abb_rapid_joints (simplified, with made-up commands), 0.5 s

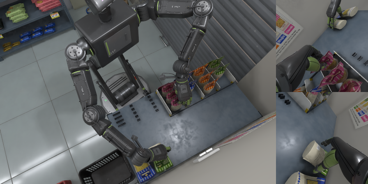R joints 68 24 -59 41 93 -65 -75, 652 -188 42, 16 -4 -99, 23 97 0, 94, tips 15 -8 124, 24 100 126, 6 102 126, -10 41 66, -22 39 60. L joints 108 35 -124 109 60 -41 65, 507 92 115, 0 0 -100, -90 44 1, 1, tips 19 -37 125, 21 -55 125, 4 -53 124, -13 -86 122, -28 -88 109. Torso joints 465. Base. Camera 686 -301 1170, -32 21 -92, 64 77 -4
T_ROB_R: MoveAbsJ [67.6,23.6,-59.2,41.0,93.0,-65.5,-75.4], v10, fine, tool0;
T_ROB_R: g_MoveTo 94.5;
T_ROB_R: Set_thumb [15.0,-8.3,124.2];
T_ROB_R: Set_index [23.8,99.9,126.2];
T_ROB_R: Set_middle [6.3,102.4,125.7];
T_ROB_R: Set_ring [-9.7,40.7,65.9];
T_ROB_R: Set_little [-21.7,39.1,59.8];
T_ROB_L: MoveAbsJ [108.5,34.8,-123.9,108.8,60.5,-41.0,65.5], v10, fine, tool0;
T_ROB_L: g_MoveTo 1.3;
T_ROB_L: Set_thumb [18.6,-37.5,125.2];
T_ROB_L: Set_index [21.4,-54.9,124.8];
T_ROB_L: Set_middle [4.1,-52.6,123.7];
T_ROB_L: Set_ring [-12.7,-85.7,121.6];
T_ROB_L: Set_little [-27.7,-87.7,109.2];
Set_torso [464.7];
Set_base [0.0,0.0,0.0];

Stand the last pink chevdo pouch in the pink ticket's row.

T_ROB_R: MoveAbsJ [66.2,22.2,-58.8,37.9,93.0,-64.0,-78.3], v50, fine, tool0;
T_ROB_R: g_MoveTo 94.3;
T_ROB_R: Set_thumb [15.0,-8.3,124.5];
T_ROB_R: Set_index [24.0,102.2,125.6];
T_ROB_R: Set_middle [6.4,102.6,125.7];
T_ROB_R: Set_little [-21.6,39.1,59.9];
T_ROB_L: MoveAbsJ [108.2,34.6,-125.3,108.7,59.5,-39.0,65.1], v20, fine, tool0;
T_ROB_L: g_MoveTo 0.0;
T_ROB_L: Set_thumb [18.5,-41.1,124.2];
T_ROB_L: Set_index [20.8,-52.5,124.0];
T_ROB_L: Set_middle [4.4,-52.4,123.3];
T_ROB_L: Set_ring [-12.7,-85.4,121.6];
T_ROB_L: Set_little [-27.6,-87.6,109.2];
Set_base [0.0,0.2,0.0];
